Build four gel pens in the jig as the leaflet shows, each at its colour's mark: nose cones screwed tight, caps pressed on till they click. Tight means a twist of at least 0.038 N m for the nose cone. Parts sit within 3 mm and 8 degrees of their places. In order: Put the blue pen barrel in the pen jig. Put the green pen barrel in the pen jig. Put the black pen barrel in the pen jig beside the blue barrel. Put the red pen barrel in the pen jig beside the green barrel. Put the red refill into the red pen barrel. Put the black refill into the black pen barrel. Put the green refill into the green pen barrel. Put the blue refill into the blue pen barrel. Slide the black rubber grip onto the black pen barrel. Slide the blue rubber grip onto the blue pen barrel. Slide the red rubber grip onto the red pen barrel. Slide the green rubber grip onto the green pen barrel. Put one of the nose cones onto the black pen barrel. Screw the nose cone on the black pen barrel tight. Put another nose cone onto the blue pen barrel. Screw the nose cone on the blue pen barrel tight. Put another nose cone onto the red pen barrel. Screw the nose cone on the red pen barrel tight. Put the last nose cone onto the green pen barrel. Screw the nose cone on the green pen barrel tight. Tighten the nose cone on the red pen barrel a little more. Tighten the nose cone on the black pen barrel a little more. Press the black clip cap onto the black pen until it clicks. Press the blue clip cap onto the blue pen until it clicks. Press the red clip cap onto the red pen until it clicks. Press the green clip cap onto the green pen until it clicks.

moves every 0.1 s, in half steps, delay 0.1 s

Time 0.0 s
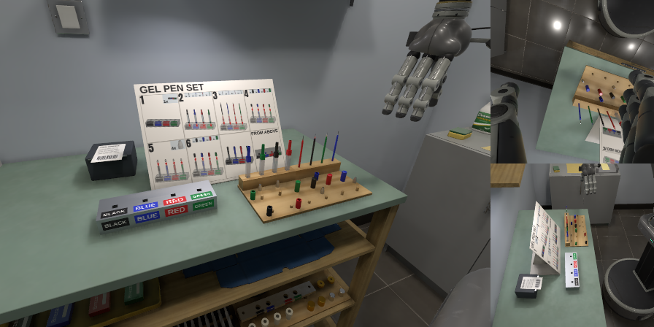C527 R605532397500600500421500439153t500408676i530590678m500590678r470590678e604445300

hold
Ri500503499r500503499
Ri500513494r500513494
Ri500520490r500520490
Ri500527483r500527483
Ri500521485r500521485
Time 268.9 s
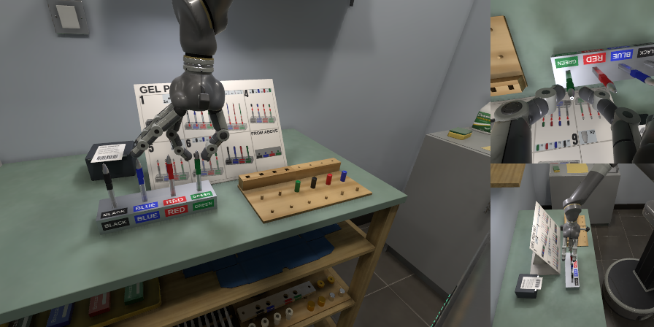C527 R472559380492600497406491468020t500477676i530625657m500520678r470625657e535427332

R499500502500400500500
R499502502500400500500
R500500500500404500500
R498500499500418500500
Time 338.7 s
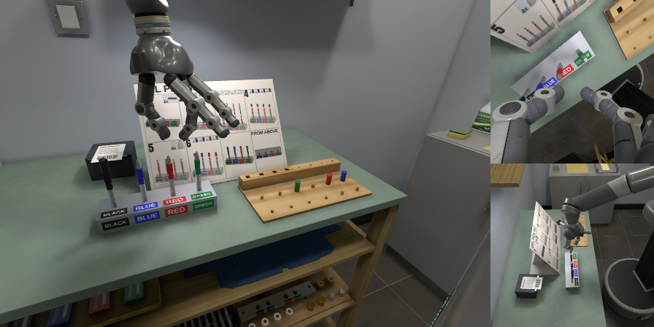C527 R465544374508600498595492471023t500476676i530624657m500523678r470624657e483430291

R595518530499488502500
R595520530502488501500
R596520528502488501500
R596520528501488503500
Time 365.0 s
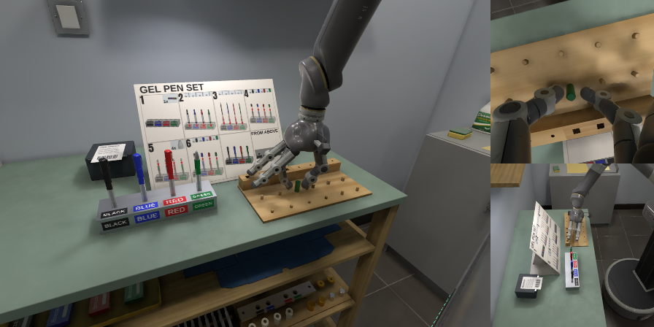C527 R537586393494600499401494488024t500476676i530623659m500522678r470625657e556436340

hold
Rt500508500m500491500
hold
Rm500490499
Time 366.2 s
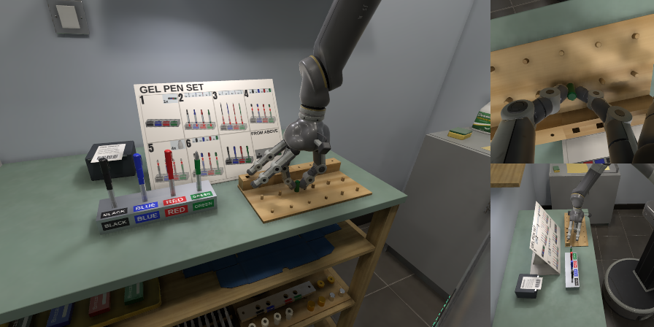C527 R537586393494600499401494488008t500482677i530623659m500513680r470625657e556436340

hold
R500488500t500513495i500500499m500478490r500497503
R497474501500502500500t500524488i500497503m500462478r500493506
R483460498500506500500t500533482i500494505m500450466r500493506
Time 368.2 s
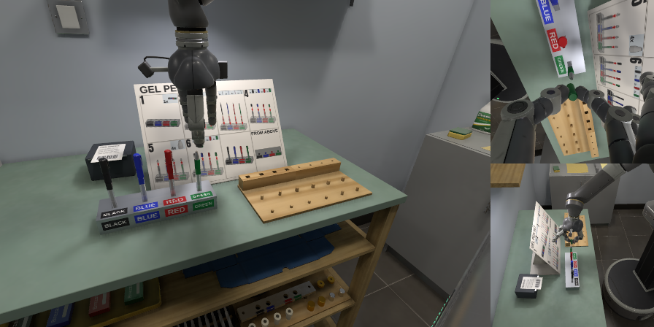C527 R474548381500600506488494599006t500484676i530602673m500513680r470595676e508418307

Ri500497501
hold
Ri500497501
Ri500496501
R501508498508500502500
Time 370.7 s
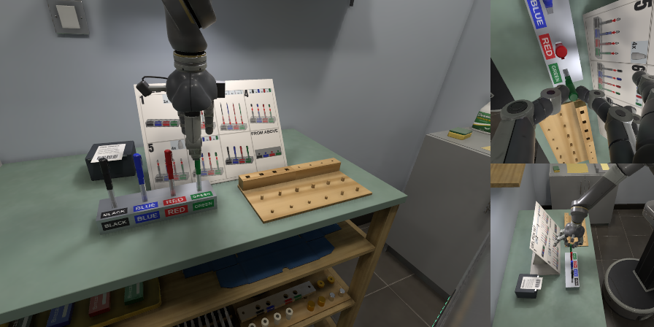C527 R472556380496599514488485598008t500484676i530594676m500515680r470595676e505419307

Rt500497499m500502499
R502500501t500496499m500503499
R502488501t500487500i500514493m500512498r500514493
R500474500t500483500i500520489m500515498r500520489
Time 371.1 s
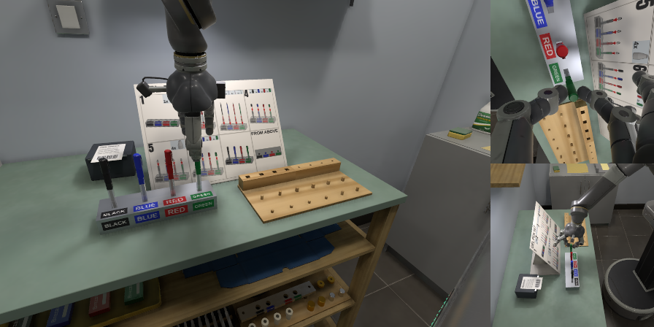C527 R473557380497599514488486598013t500481675i530594676m500517680r470595676e505419307

R498460499500498500500t500489501m500511499r500520488
R494450499498492499500i500514490r500515489
R486452501496474498500i500511492m500501500r500510492
R481460501496452498500i500509493r500507494
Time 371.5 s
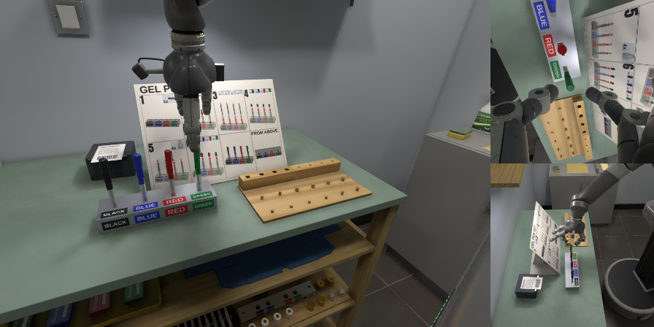C527 R472547380496599513482486597041t500467676i530617663m500531678r470619662e508415304

R477468501496438498500i500505496
R474472502495432497500i500503498
R474474502496430495500r500501499
R474476502496430495500
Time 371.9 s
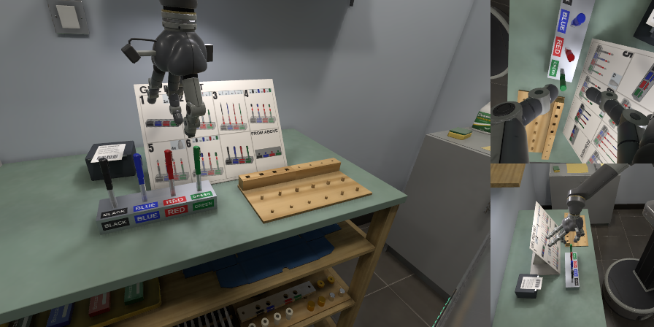C527 R466540380493599508439490578041t500467676i530624657m500531678r470624658e513414306

R472478501496430495500
R472480501496430495500
R472480501498430495500
R472478501498430495500
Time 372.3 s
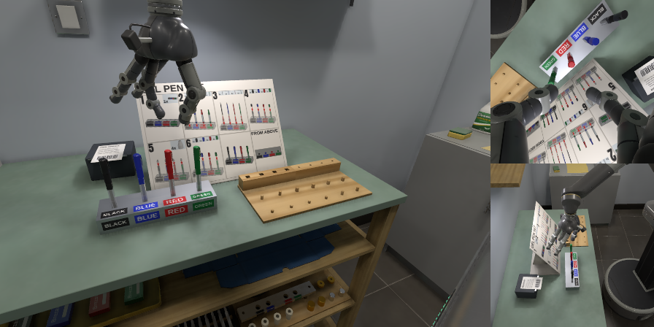C527 R460535380495600502406494535041t500467676i530625657m500531678r470624657e516416311

R469478499498430495500
R468478500500432496500
R466476499500438496500
R464476499502448496500
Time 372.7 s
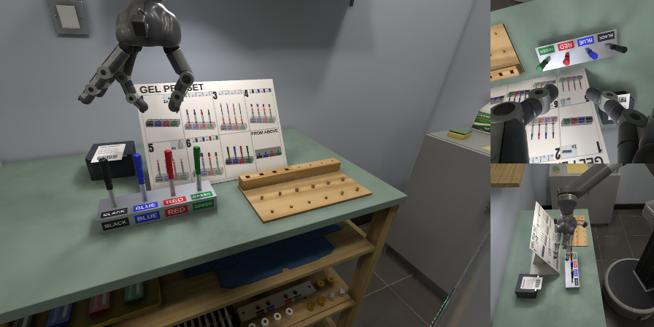C527 R453530380498600500402498482041t500467676i530625657m500531678r470624657e515418314

R467480498502468496500
R476484498501488498500
R487492499
hold
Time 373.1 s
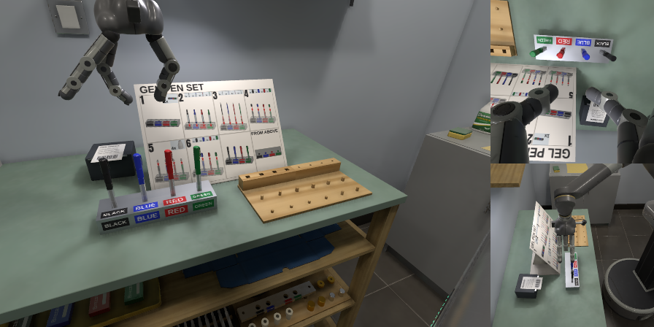C527 R447526379500600500408500462041t500467676i530625657m500531678r470624657e512420314

hold
hold
hold
hold
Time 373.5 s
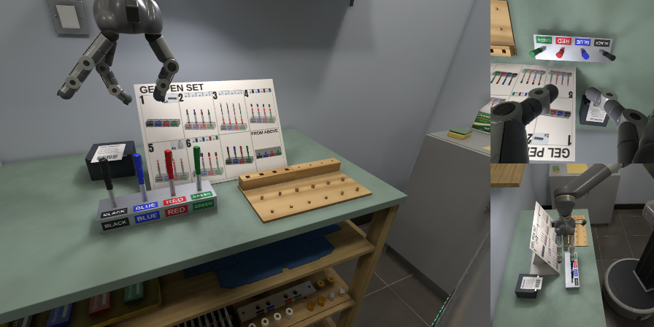C527 R447526379500600500407500462041t500467676i530625657m500531678r470624657e512421314

hold
hold
hold
hold
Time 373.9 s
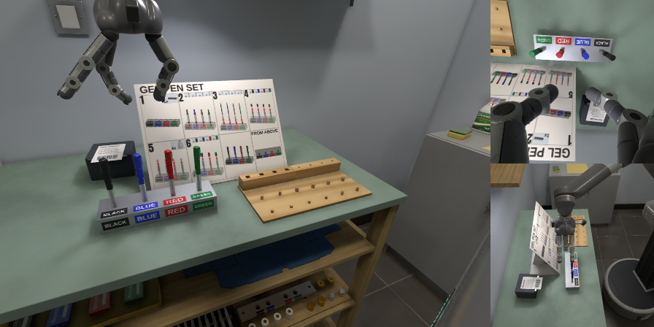C527 R447526379500600500407500463041t500467676i530625657m500531678r470624657e512421314

done
